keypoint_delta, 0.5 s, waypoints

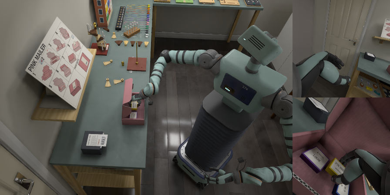R -56 1139 852, -12 99 1, -99 -12 3, 36, tips 12 13 104, 17 60 105, 3 61 105. L 337 1035 367, -63 50 59, 72 9 69, 34, tips 13 -16 105, 17 -63 105, 3 -62 105. Base. Camera 2042, 2 78 63, 100 -2 0

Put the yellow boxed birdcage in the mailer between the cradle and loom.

R499507501483499500513502500t501513498i500493499m500496499 L500500500503501502497500496t500500500i500500500m500500500 B500500500
